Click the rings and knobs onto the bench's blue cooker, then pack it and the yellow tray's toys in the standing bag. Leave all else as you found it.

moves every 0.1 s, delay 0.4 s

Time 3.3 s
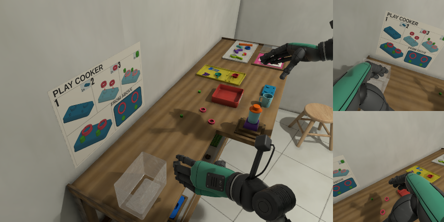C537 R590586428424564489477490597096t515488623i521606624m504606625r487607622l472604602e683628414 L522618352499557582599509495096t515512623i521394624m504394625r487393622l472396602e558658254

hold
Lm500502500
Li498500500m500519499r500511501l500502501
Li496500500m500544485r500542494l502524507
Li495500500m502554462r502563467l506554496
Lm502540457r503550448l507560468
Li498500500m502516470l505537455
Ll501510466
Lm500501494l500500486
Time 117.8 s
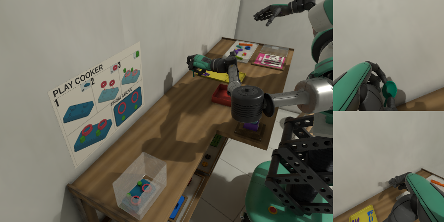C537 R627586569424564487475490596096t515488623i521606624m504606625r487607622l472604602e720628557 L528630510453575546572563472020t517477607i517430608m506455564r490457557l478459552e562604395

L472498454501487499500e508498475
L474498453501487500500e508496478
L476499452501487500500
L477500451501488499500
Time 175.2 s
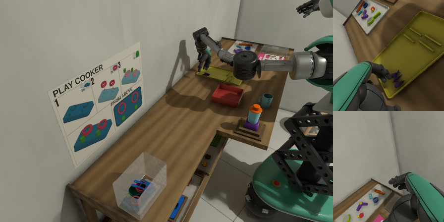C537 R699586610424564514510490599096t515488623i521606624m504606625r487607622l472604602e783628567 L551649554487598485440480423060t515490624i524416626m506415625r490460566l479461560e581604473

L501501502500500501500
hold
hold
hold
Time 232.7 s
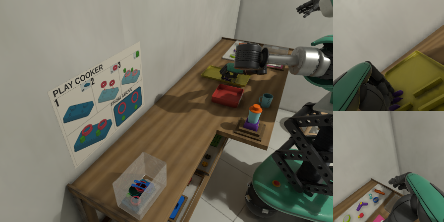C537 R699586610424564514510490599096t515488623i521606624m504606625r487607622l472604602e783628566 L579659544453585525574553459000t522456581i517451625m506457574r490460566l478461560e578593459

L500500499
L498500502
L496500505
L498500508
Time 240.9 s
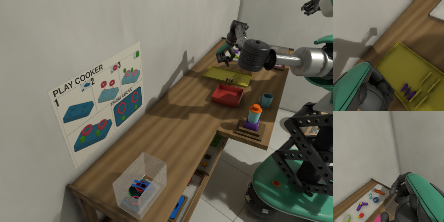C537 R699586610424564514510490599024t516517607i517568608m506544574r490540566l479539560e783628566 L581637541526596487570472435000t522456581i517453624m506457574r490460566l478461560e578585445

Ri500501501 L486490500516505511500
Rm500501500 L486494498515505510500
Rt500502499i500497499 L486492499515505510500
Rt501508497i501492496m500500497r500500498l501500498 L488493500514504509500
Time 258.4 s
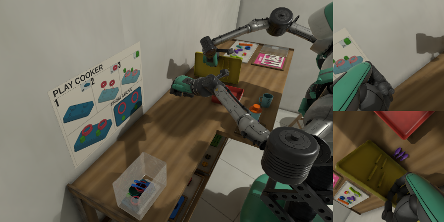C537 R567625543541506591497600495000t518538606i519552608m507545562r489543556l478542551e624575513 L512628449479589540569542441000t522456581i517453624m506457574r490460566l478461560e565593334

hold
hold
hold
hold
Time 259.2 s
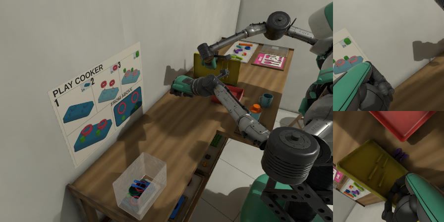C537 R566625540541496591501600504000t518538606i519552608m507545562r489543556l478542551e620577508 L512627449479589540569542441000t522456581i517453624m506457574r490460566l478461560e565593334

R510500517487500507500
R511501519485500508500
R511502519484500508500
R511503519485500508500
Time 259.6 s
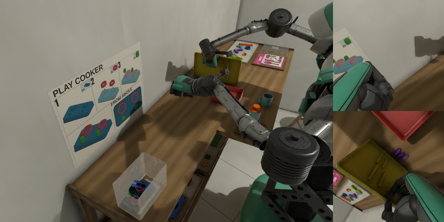C537 R567625542541505591497600496000t518538606i519552608m507545562r489543556l478542551e623575513 L512628449479589540569543441000t522456581i517453624m506457574r490460566l478461560e565593334

R511505518485501509500e525499522
R512507518484501509500e528499521
R512509517484500508500e527504520
R512510516485500508500
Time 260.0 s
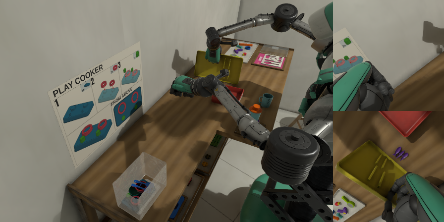C537 R571626550539529588486596475000t518538606i519552608m507545562r489543556l478542551e634573524 L512628449479589540569543441000t522456581i517453624m506457574r490460566l478461560e565593334

R512512516485501508500
R513513515485501508500
R513513514485501508500
R512514513485501509500
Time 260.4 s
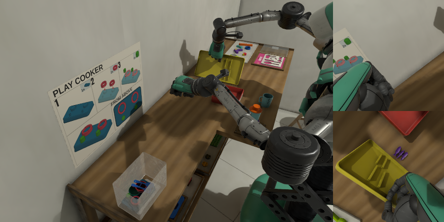C537 R577631558533555577472583452000t518538606i519551608m507545562r489543556l478542551e648574535 L512627449479589540569543441000t522456581i517453624m506457574r490460566l478461560e565593334

R511516512485501509500
R510516512485500508500
R509517511485500508500
R508518510484500508500
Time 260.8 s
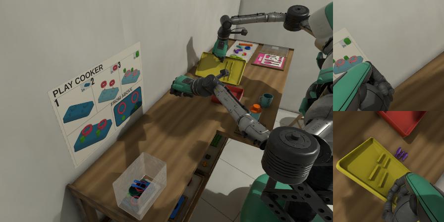C537 R582637564525575562462566436000t518537606i519551608m507545562r489543556l478542551e659580541 L512628449479589540569542441000t522456581i517453624m506457574r490460566l478461560e565593334

R507519509485500509500
R506519509485501509500e508514503
R505519508486501508500
R504518506487500508500
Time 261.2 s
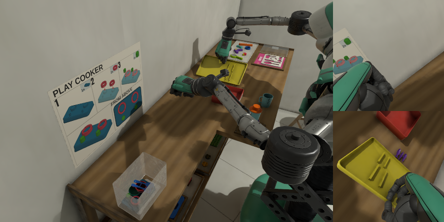C537 R585644568516588545455547424000t518537606i519551608m507545562r489543556l478542551e665585544 L512627449479589540569543441000t522456581i517453624m506457574r490460566l478461560e565593334

R503517504488500507500
R502515503490500506500
R502512502492500505500
R501510501493500504500
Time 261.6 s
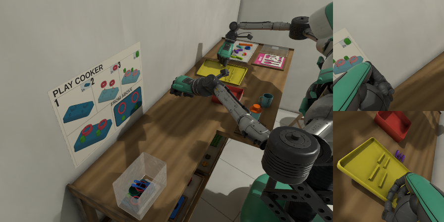C537 R587654571502598522450520416000t518537606i519551608m507545562r489543556l478542551e668593545 L512627449479589540569543441000t522456581i517453624m506457574r490460566l478461560e565593334

R501507501495500503500
R501505500497500502500
R501502500
hold
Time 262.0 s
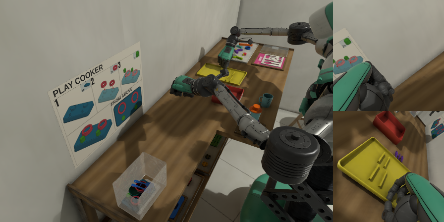C537 R588660572493600507449503414000t518537606i519551608m507545562r489543556l478542551e667599545 L512627449479589540569542441000t522456581i517453624m506457574r490460566l478461560e565593334

hold
Lt499499502i499496501
Lt499501516i498482504
Lt497518538i497461504
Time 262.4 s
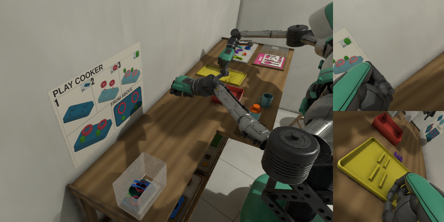C537 R588662572491600503449498414000t518537606i519551608m507545562r489543556l478542551e666600544 L512627449479589540569543441000t522456581i517453624m506457574r490460566l478461560e565593334

Lt495547540i498451500
Lt495550524i500460496l501500500
Lt497537505i501477495
Lt499517498
Li500497499
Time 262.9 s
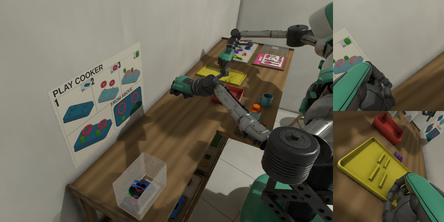C537 R588662572491600503449498414000t518537606i519551608m507545562r489543556l478542551e666600544 L512628449479589540569542441008t519464610i515426629m506457574r490460566l478461560e565593334

hold
R500501500499500500500t501505498i501495497 L503500504t500491501i500506502
Rt500500501i500499500 L509502512501498501500t500485501i500511501
R500501500500500500500t500499500i500501500 L516505522502497503500t500486499i500512501
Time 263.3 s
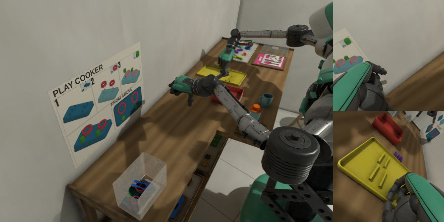C537 R588662572491600503449498414000t518537606i519551608m507545562r489543556l478542551e666600544 L512627449479589540569543441071t515511623i515394624m506457574r490460566l479461560e565593334

Rt500498500i500502500 L522506531503496503500t500489493i500511496
Rt500498499i500503500 L526508537504494504500t500489486i500512488
Rt500497500i499504500 L529509541504494504500t500490486i500512485
R500498500t500492501i498513500m500499504r500498504l501498502 L530509543506494504500t500495499i500504498m500500499r500500499l500500499e476508545
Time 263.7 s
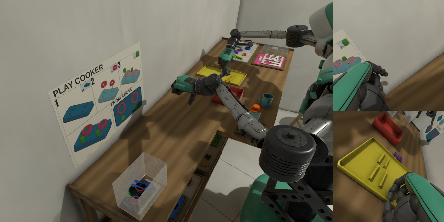C537 R588662572491600502449497414000t518536607i520552608m507545562r489543556l478542551e666601544 L516629454477588541569545444052t515498624i515406625m506457574r490460566l479461560e562593337

R499494500t499488501i497520501m500499506r500499503l500499503 L531508543509495504500t500500498i500499498m501500500r500500501e480511548
R500487501t497484501i497520500m500500507r500498507l501498505 L531508543511496505500t501499495i500500499r500500501e484517548
R501477502t497484506i497516503m500500506r500500504l500500504 L531507542512497505500t500495493i500504496m500500499r500500499e489521551
R505473505501501502500t497486511i498512508m500500505r500500504l500500502 L531507542508497500500t500493496i500506498m500500497r500500497l500500498e492518553
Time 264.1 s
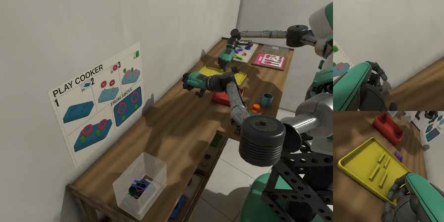C537 R588662572491600503449498414004t518532606i519558607m507544563r490543557l478541552e666601545 L528632471469584544571552453032t515485612i515420613m506457574r490460566l479461560e553596353

R509470510502503505500t499493507i499507508m500500504r500500502l500500502 L529504544501497494500t500501500i500501497m499500500r499500500l500500501e495509555
R516472518503505508500t499497502i500503505r500500502 L529503545496498490500t500503500i500499496r500500501e500503558
R522474524505506511500 L529504545494498488500t500504500i500498497m500500502e505501557
R525475528506507513500t501499499r500499501l501500501 L527506542490498488500e509499556
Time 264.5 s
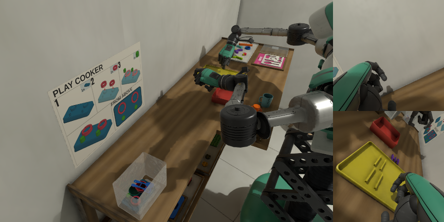C537 R588655572490599503449497414031t515515611i515579609m507544571r490541562l478540557e667598545 L539635487462575554570561464029t516482607i515421612m506457574r490460566l479461559e548602369

R527475530506508514500t501499500r500499501 L524507539484497487500e514495557
R527476530506508514500 L522509537479496486500e519493557
R526475530506508514500r500500501l500499501 L521510537478497486500e527494560
R525477529505508513500 L520513535478497486500e532495556
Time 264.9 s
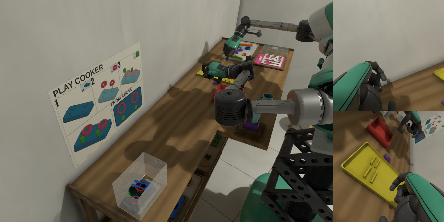C537 R596642583475596512442495419039t514510615i515584616m507544574r490541565l478540558e683594546 L553638509474585545581545463030t516484607i516422608m506457574r490460566l478461560e550605400

R523480526505507511500 L517515530479497487500
R518484521505505509500 L513520523484497490500
R513487515504504507500 L510526515
R508491510502503504500 L505526508499500499500
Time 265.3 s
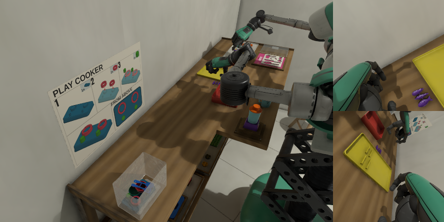C537 R606632594460589523434490425040t515509615i515584616m507544574r490541566l478539559e695593545 L562643522489598519589518458031t516484607i516421608m506457574r490460566l478461560e557603418

L501521503
R501499500 L499514500
R500500499500500500500
hold
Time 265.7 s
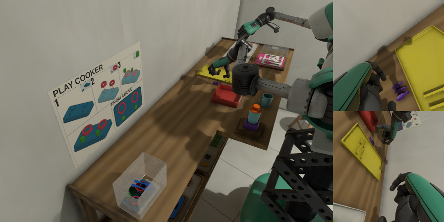C537 R613625603452582532430486430040t515509615i515584616m507544574r490541566l478539560e703594543 L569652530501600499591499459031t516484607i516421608m506457574r490460566l478461560e571603435

hold
hold
L499501500
L499502500
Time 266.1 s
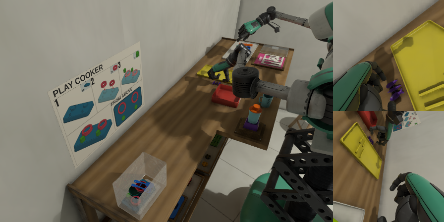C537 R614625604452581532430486430040t515509615i515584616m507544574r490541566l478539560e703594543 L568657530500600500591500459031t516484607i516421608m506457574r490460566l478461560e572607436

L499503500
L499504500
L498505500
L498505501
L499504501
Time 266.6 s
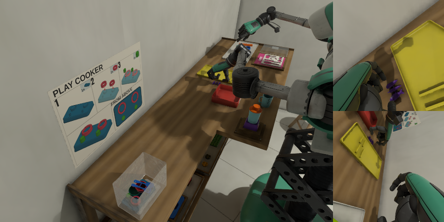C537 R614625604452581532430486430040t515509615i515584616m507544574r490541566l478539560e703594543 L568657530500600500591500459031t516484607i516421608m506457574r490460566l478461560e572607436

L500504500
L499505500500499501500
L499505500
L500505500500500500500
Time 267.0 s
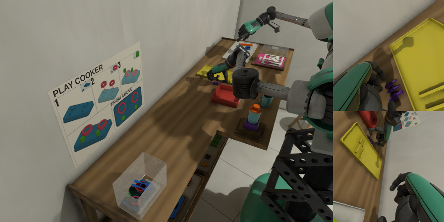C537 R614625604452581532430486430040t515509615i515584616m507544574r490541566l478539560e703594543 L567660531500600500591500459031t516484607i516421608m506457574r490460566l478461560e573608436

L500505499
L500505499
L500505500
L501505500
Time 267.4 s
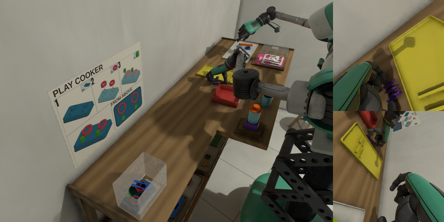C537 R614625604452581532430486430040t515509615i515584616m507544574r490541566l478539560e703594543 L567662531499600500591500460031t516484607i516421608m506457574r490460566l478461560e573609436

L500499500
L500499500
hold
hold
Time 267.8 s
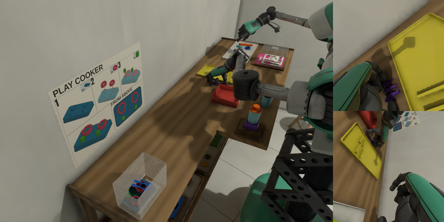C537 R614625603452581532430486430040t515509615i515584616m507544574r490541566l478539560e703593543 L567664531499600500591501459030t516484607i516422607m506457574r490460566l478461560e573610436

hold
hold
Lt500497500i500503500
Lt501495500i501505500
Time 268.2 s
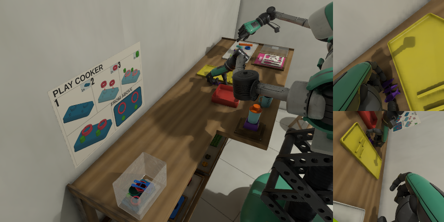C537 R614625604452581532430486430040t515509615i515584616m507544574r490541566l478539560e703594543 L567663531500600500591500459031t516484607i516421608m506457574r490460566l478461560e573610436

hold
Lt501496499i501505500
Li500505500
L501500500t500501499i500501499
L501501500t499499499i500503498m500500498r500500498l501500498
Lt500497500m500500497r500500497
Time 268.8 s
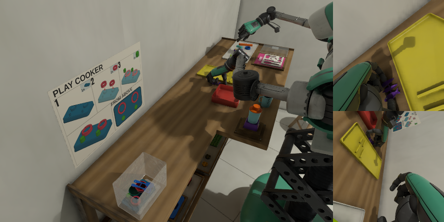C537 R614625604452581532430486430040t515509615i515584616m507544574r490541566l478539560e703594543 L567663531500600500591500459025t516480607i517426608m506457574r490460566l478461560e573610436

Lt500496500m500500497r500500497l501500497
Li500503500m500500497r500500497
L499501500m500500497r500500497l500500497
Lm500500497r500500497
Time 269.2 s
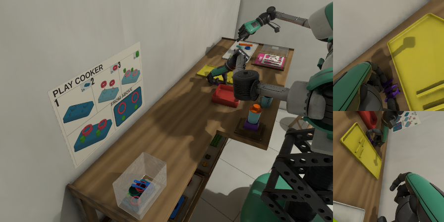C537 R614625604452581532430486430040t515509615i515584616m507544574r490541566l478539560e703594543 L567664531500600500591500459023t516480606i517428607m506457573r490460565l479461559e574610436

Lm500500497r500500497l500499498
hold
Lm500500497r500499498l500499498
hold
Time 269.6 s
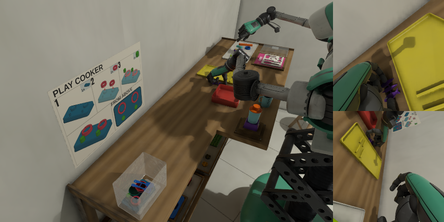C537 R614625604452581532430486430040t515509615i515584616m507544574r490541566l478539560e703594543 L567664531500600500591500459023t516479606i517428607m506456570r490460562l479461556e574610436

hold
L500498500m500499499r499498499l500499499
L500496499
L500493499t501496499i501505499
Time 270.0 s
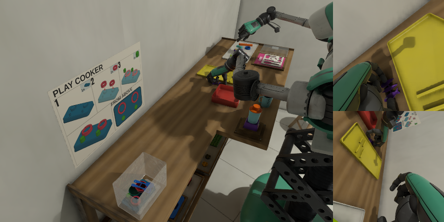C537 R614625604452581532430486430040t515509615i515584616m507544574r490541566l478539560e703594543 L567664531500600500591500459022t516479606i517428607m506456565r490459558l478460553e574610436

L500491500
L500490500
L500491500
L500494500
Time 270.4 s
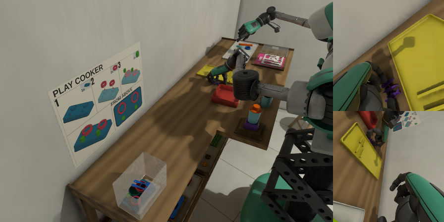C537 R614625604452581532430486430040t515509615i515584616m507544574r490541566l478539560e703594543 L567663531500600500591500459023t516479607i517428607m506456564r490458557l478459552e573610436

hold
hold
hold
L500489500
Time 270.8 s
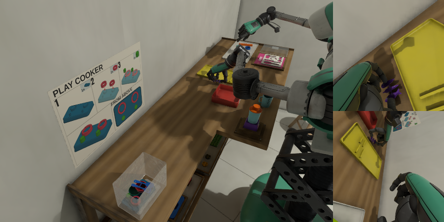C537 R614625604452581532430486430040t515509615i515584616m507544574r490541566l478539560e703594543 L567659531500600500591500459022t517479607i517429607m506456564r490458557l478458552e573608436

L499478499
L493468494e491483495
L486465488501499501500e484479488
L478469480508495505500e475486476
L472479473515491509500e469496464
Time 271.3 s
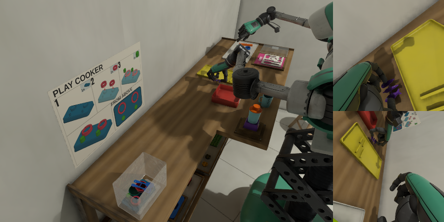C537 R614625604452581532430486430040t515509615i515584616m507544574r490541566l478539560e703594543 L567657531500600500591500459022t517479607i517429607m506456564r490458557l478458552e573607436

L466484467518490511500e469500457
L463485464517490510500e473502455
L462486464517490510500e477502455
L462487464517490511500e481503456
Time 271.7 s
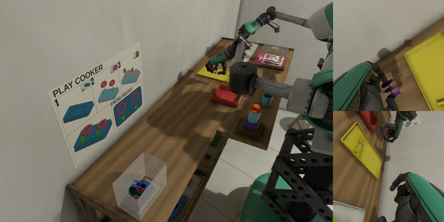C537 R614625604452581532430486430040t515509615i515584616m507544574r490541566l478539560e703594543 L561644526496600505592505462022t517479607i517429607m506456564r490458557l478458552e566601431

L463487463517490511500e485504457
L463488462517490510500e489505457
L464490461516489510500e493505460
L465491461513489509500e496504463
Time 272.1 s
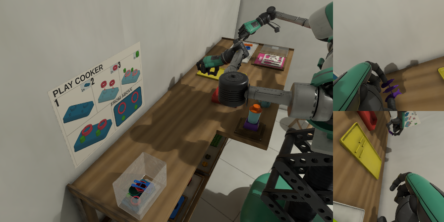C537 R614625604452581532430486430040t515509615i515584616m507544574r490541566l478539560e703594543 L543636511476592532594530483022t517479607i517429607m506456564r490458557l478458552e551601407

L465493461507489506500e497500466
L465494460502489502500e499498471
L467494459500489501500e500496471
L469496457499489501500e501496471
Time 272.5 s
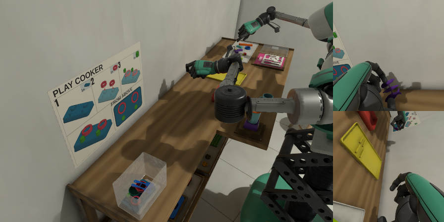C537 R614625604452581532430486430040t515509615i515584616m507544574r490541566l478539560e703593543 L526630495457577548589545507022t517479607i517429607m506456564r490458557l478458552e548603389

L471498455499489500500e502497472
L472498455499489500500e504497472
L474499454499488501500e505497473
L476500453499488501500e506497474
